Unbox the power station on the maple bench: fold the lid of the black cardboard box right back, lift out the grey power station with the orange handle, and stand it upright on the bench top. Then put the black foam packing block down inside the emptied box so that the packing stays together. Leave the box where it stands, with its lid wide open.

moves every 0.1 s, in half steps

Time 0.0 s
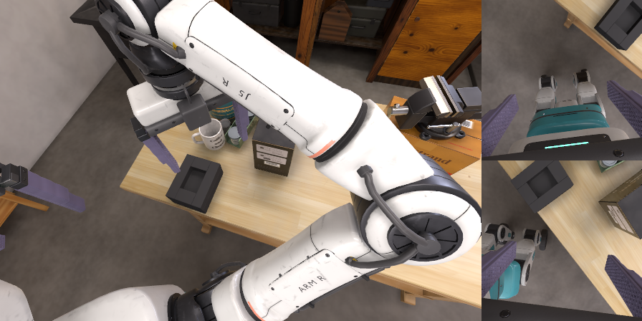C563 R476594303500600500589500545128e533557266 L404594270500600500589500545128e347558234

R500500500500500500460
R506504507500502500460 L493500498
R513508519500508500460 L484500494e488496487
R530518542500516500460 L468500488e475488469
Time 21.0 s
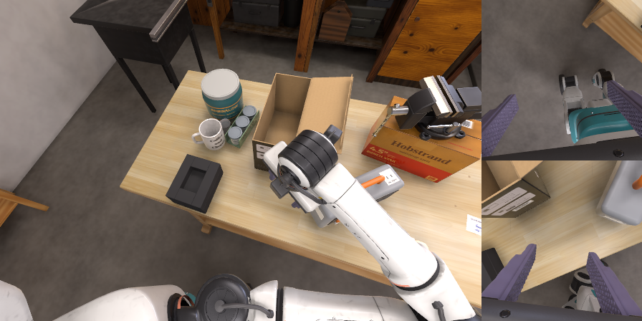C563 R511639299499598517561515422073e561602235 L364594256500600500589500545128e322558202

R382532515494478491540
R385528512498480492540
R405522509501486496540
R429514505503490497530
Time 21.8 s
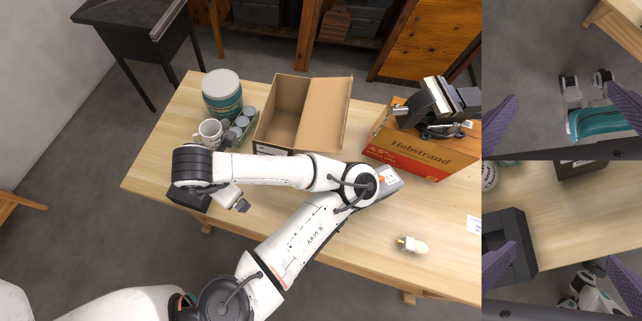C563 R474647302507598521576508436128e541610291 L364594256500600500589500545128e322558202

R383522503510486489500e366472609
R380524499511484489500e358458588
R389530487517482485500e350438565
R399536471522482482500e333418541
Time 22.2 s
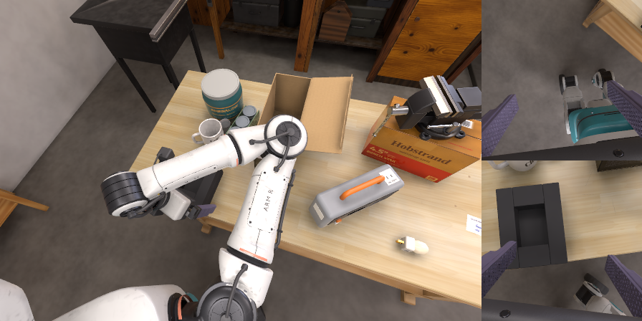C563 R449653301516593533584505446128e510600312 L364594256500600500589500545128e322558202

R412542459525484479500e315412515
R427546453529486478500e303436493
R442542454526486481500e321468476
R457530464517488487500e371478466
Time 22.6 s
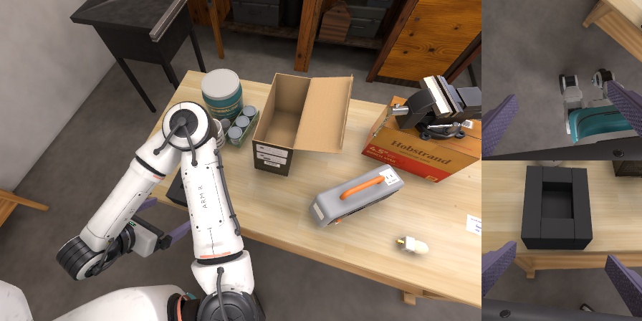C563 R434661292526581553589501455128e468586311 L364594256500600500589500545128e322558202

R475518478511494493500e424480471
Re471490485
hold
R500502500
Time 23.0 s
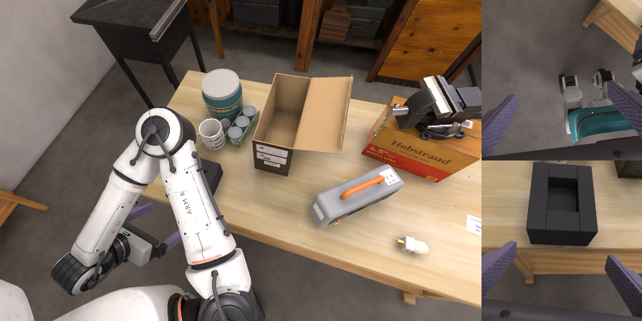C563 R432663290527578556590500456128e458583307 L364594256500600500589500545128e322558202

hold
R500504500
R501514504e500496500
R505530509e497490495
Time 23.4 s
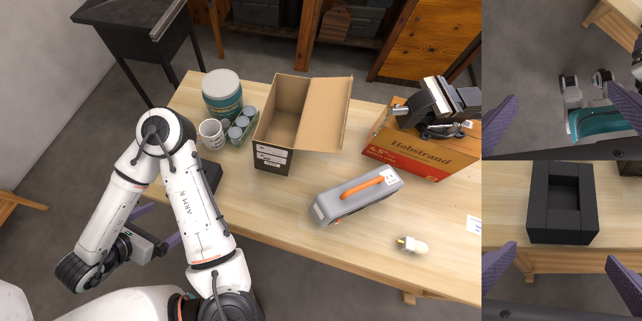C563 R432665291527579556590500456128e458583307 L364594256500600500589500545128e322558202

R506548513500498500500e492484492
R507562517498498501500e488494493
R508566521e490516503
R508558523
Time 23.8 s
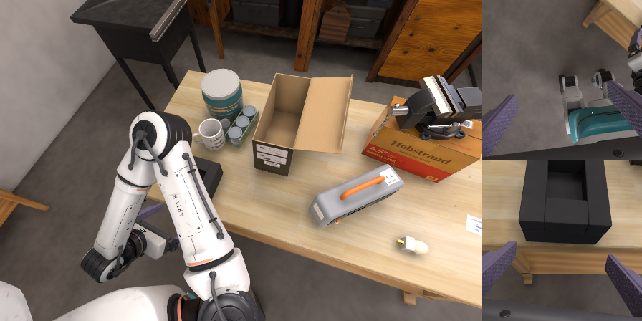C563 R434679295527579555590500457128e456583306 L364594256500600500589500545128e322558202

R509538527
R511518526
R512506520
R509500512500498500500
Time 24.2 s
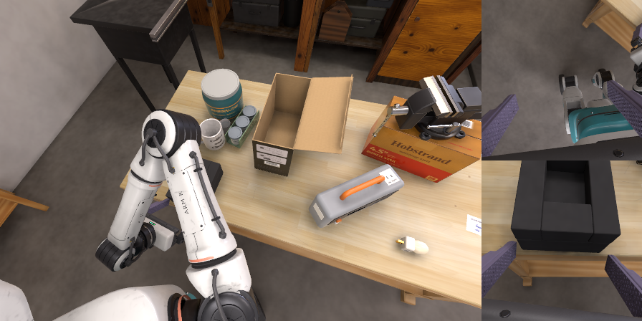C563 R436682300526579555590500457128e459586308 L364594256500600500589500545128e322558202

R508500506500496500500
R508500506500492500500
R507500511500488500500
R507500517504486499500
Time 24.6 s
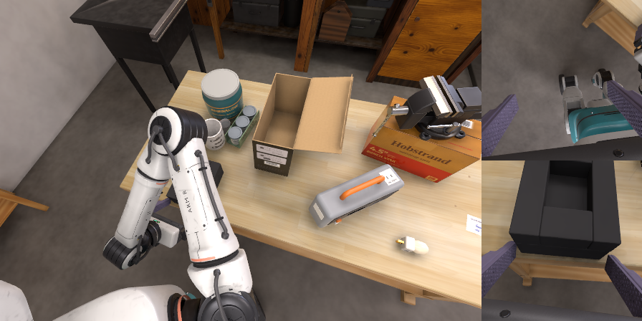C563 R438682302522579557593500464128e462585309 L364594256500600500589500545128e322558202

R508500523511488495500
R509500527521492492500
R509500525530498490500
R507500517532500489500
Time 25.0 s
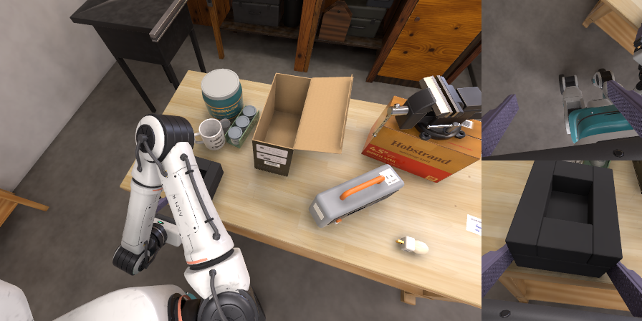C563 R440683307524566571595500468128e456587308 L364594256500600500589500545128e322558202

R503498510527500491500
R501498504515500494482
R501500502
R500500500502500499500
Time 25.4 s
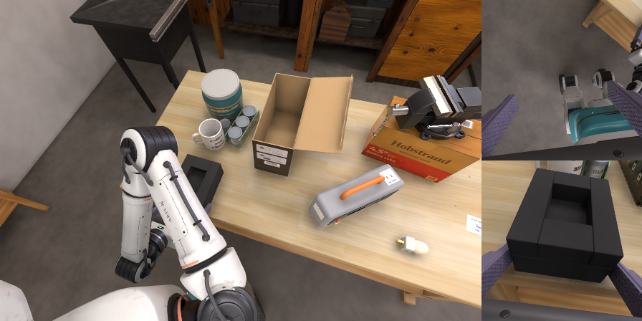C563 R440682308526558577595500468126e447591305 L364594256500600500589500545128e322558202

R500500500
hold
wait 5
R501502502
R501506504
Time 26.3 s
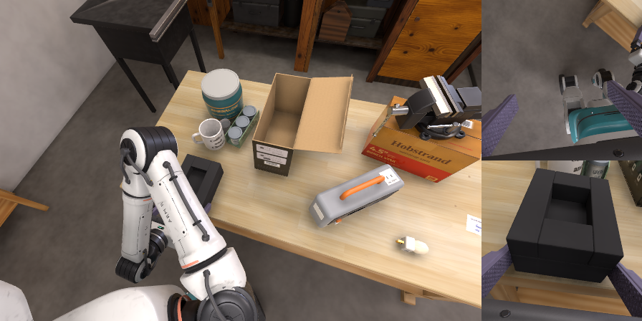C563 R440682308526558577595500468125e447591304 L364594256500600500589500545128e322558202

R503506505
hold
hold
hold
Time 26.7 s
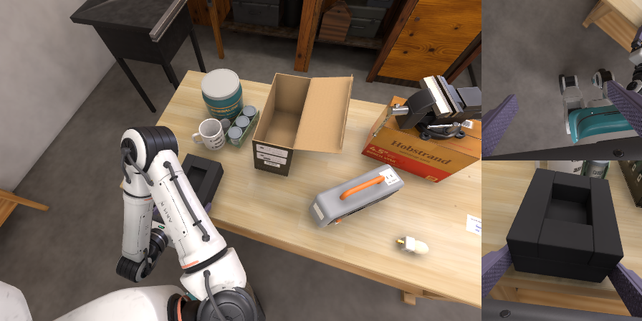C563 R440682308526558577595500468125e447591305 L364594255500600500589500545128e322558202

R501488502
R498464501501500502500
R492428502500502508500
R487400506500506515500e558402484
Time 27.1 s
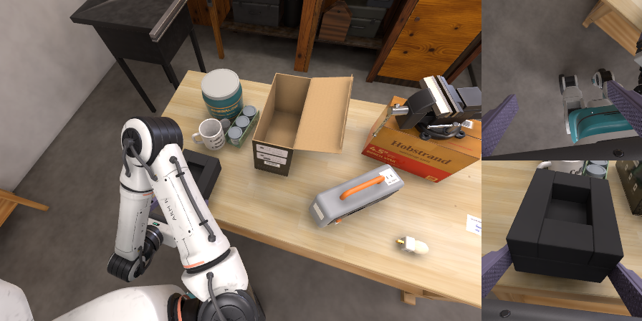C563 R439671309524560577594504467125e452584305 L364594256500600500589500545128e322558202

R484384510498510523500e581382472
R485378512498512532500e609398473
R494378516498514538500e637426479
R507380519496514540500e654452479
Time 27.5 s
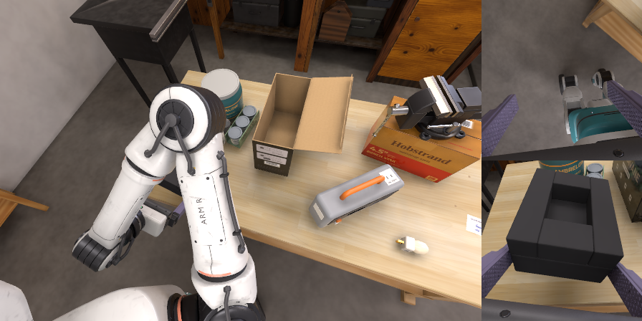C563 R437645312515567573587526458125e476563299 L364594256500600500589500545128e322558202

R522382519495516543500e667478474
R532384520494518545500e670504469
R544388523492520546500e662528464
R550392526490520546500e644550467
